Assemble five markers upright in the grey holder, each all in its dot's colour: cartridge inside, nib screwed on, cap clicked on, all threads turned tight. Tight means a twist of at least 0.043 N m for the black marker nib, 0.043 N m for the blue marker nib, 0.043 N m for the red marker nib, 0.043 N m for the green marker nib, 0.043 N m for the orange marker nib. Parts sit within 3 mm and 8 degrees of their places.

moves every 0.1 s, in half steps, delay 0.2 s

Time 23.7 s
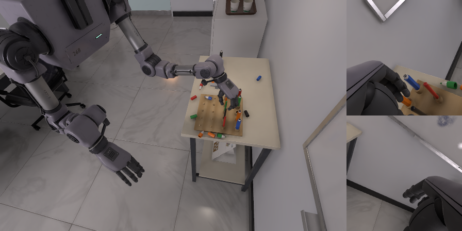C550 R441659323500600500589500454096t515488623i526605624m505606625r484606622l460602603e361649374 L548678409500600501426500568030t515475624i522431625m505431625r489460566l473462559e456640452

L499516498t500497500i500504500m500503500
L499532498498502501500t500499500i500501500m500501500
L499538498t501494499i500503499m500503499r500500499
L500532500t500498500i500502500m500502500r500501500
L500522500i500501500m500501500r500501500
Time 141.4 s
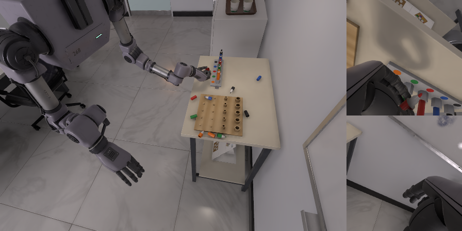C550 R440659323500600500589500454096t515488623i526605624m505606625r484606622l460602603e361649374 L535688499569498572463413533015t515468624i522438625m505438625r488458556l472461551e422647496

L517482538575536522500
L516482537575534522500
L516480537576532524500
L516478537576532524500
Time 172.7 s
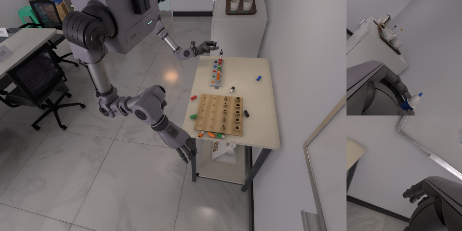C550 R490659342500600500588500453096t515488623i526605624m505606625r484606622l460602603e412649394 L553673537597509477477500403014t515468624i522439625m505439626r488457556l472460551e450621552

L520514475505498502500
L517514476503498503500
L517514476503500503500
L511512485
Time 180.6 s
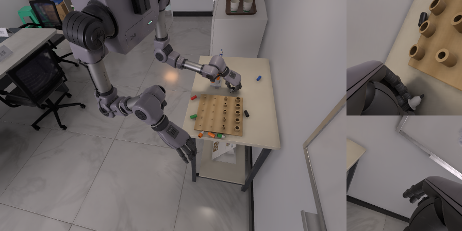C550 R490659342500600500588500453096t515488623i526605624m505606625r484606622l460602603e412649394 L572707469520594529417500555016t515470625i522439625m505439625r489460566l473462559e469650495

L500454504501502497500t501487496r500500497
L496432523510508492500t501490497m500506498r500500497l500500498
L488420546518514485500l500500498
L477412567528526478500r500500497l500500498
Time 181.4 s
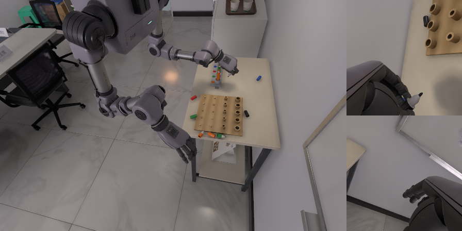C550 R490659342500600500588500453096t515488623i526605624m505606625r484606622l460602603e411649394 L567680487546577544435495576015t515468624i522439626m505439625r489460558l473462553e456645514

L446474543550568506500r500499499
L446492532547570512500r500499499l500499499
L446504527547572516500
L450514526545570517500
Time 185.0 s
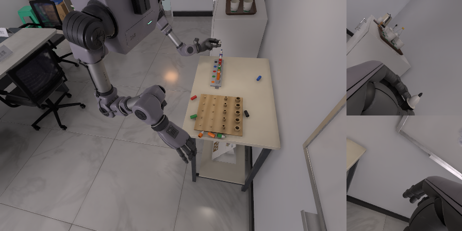C550 R490659342500600500588500453096t515488623i526605624m505606625r484606622l460602603e412649394 L560676546597514478478501403015t515469624i522439625m505439625r488457555l472460551e457619557

L512512487
L504512494
L500512500
L498514501
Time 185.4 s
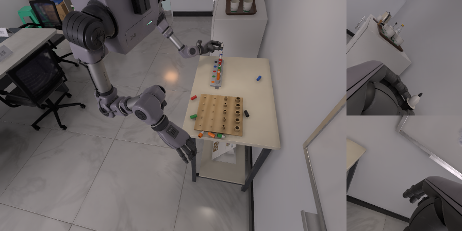C550 R490659342500600500588500453096t515488623i526605624m505606625r484606622l460602603e412649394 L563679543596517478478500403015t515469624i522439625m505439625r488457555l472460551e458622554

L500512500
L500512500
L500512500
L500510500
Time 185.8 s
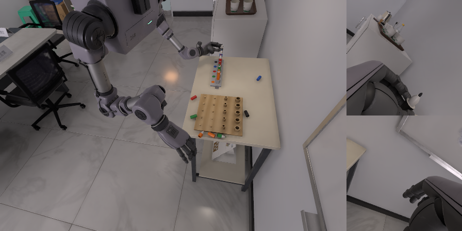C550 R490659342500600500588500453096t515488623i526605624m505606625r484606622l460602603e412649394 L562681543596517478478500403015t515469624i522439625m505439625r488457555l472460551e458623553

hold
hold
hold
Lt501494498i500502499m500502499
L500498500500498500500t499500500i500501500m500501500
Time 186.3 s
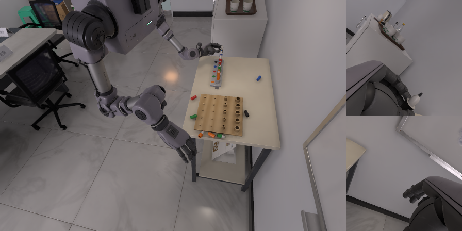C550 R490659342500600500588500453096t515488623i526605624m505606625r484606622l460602603e412649394 L563683543596517478478500403015t515469624i522439625m505439625r488457555l472460551e458625552

L500498500500496500500t500501500i500499500m500499500
L499500498t500501500
L499500498500496500500i500499500m500499500
L500496500t500501500i500498500m500498500
L500480500t500505500i500495500m500495500r500500501
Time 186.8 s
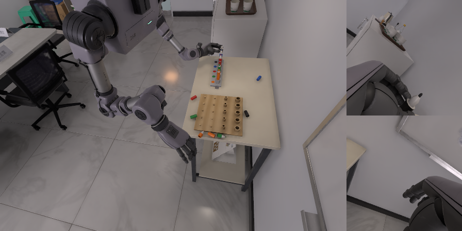C550 R490659342500600500588500453096t515488623i526605624m505606625r484606622l460602603e412649394 L562683543596517480479500402018t515471625i522438625m505438625r488457555l472460551e457625551

L500460500t500506500i501493500m500493500r500502505l500501504
L500446500r500501505l501502505
L498446501502502499500r500501505l501502506
L483466505509510501500r500501505l500501504
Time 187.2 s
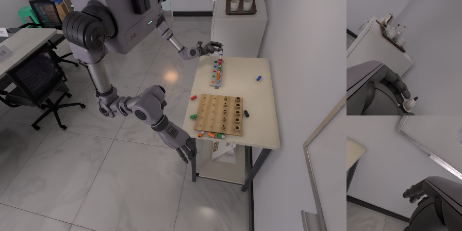C550 R490659342500600500588500453096t515488623i526605624m505606625r484606622l460602603e412649394 L562678543597518481481500402026t515474625i522433625m505433625r488457557l472460552e457623553

L466490507514524503500r500501505l500500503
L450516504524540506500r500501504l500500502
L447536495531554509500
L461546472535560512500
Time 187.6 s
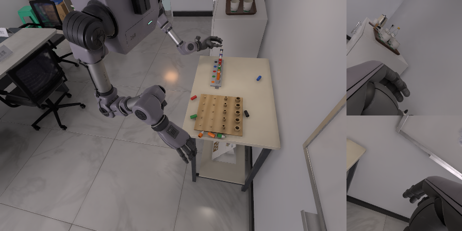C550 R490659342500600500588500453096t515488623i526605624m505606625r484606622l460602603e411649394 L558672543594521471469507405032t515477624i523430625m505430626r489459564l473462558e457611563

L482546453533556513500
L497536449527546509500r500500501
L503526458520534507500
L504514477510518505500
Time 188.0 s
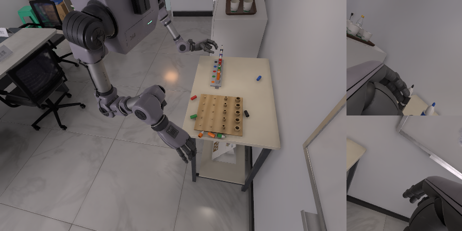C550 R490659342500600500588500453096t515488623i526605624m505606625r484606622l460602603e412649394 L550680537577536447438522425032t515477624i523430625m505430626r489460565l473462559e460606566

hold
hold
hold
R500496500 L500496500
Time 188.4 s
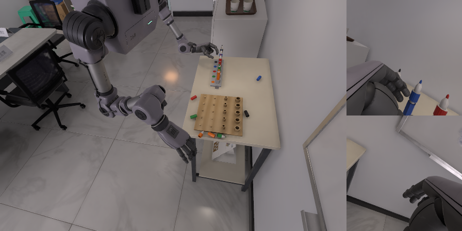C550 R490659342500600500588500453096t515488623i526605624m505606625r484606622l460602603e412649394 L550684531567543439426526438032t515477624i523430625m505430626r489460566l473462559e463607567

R500484500e500484500 L500484500e500484500
R500470500e500468500 L500470500e500468500
R500456500e502458499 L500456500e501456502
R500448500e505458496 L500448500e502448506
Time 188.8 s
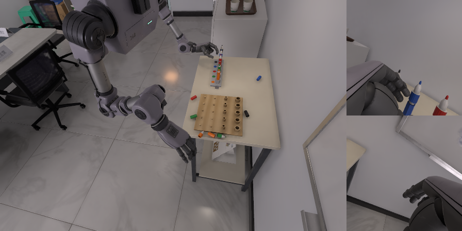C550 R490657342500600500588500453096t515488623i526605624m505606625r484606622l460602603e412646394 L550681531567543439426526438032t515477624i523430625m505430626r489460566l473462559e463603567

R500450500e505458496 L500450500e502450506
R500456500e502458499 L502456499e501456502
R500458500e500458500 L500458500e500460500
R500460500e500458500 L500460500e500460500
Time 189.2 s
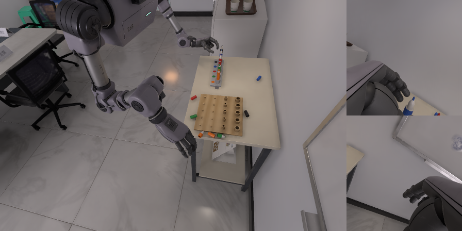C550 R490646342500600500588500453096t515488623i526605624m505606625r484606622l460602603e412637393 L550671531566543439426526438032t515477624i523430625m505430626r489460566l473462559e464593568

R500462500e498458501 L500462500e499462498
R500462500e498458501 L500460500e499460498
R500466500e495458504 L500466500e498466494
R500478500e493464505 L500478500e497478493
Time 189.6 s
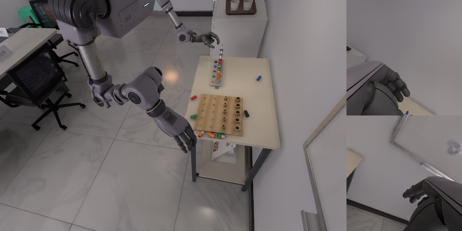C550 R490638342500600500588500453096t515488623i526605624m505606625r484606622l460602603e412629393 L550663531567543439426526438032t515477624i523430625m505430626r489460566l473462559e463584568

hold
hold
hold
hold
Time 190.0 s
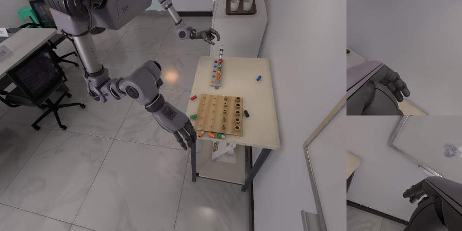C550 R490634342500600500588500453096t515488623i526605624m505606625r484606622l460602603e411624394 L550659531567543439426526438032t515477624i523430625m505430626r489460566l473462559e463582567

hold
B501499497
B503497490
B507494478
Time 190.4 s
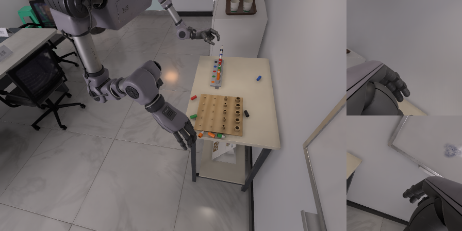C550 R490634342500600500588500453096t515488623i526605624m505606625r484606622l460602603e411624394 L550659531567543439426526438032t515477624i523430625m505430626r489460566l473462559e463582567

B512492466
B516489455
B519486446
B521483437
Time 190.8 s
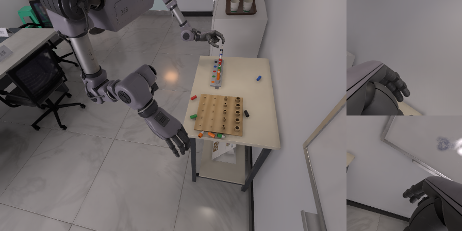C550 R484634335500600500584500446096t515488623i526605624m505606625r484606622l460602603e410624393 L558659519562543434422526443032t515477624i523430625m505430626r489460566l473462559e471582562

B524481429
B525480424
B526479420
B527478418
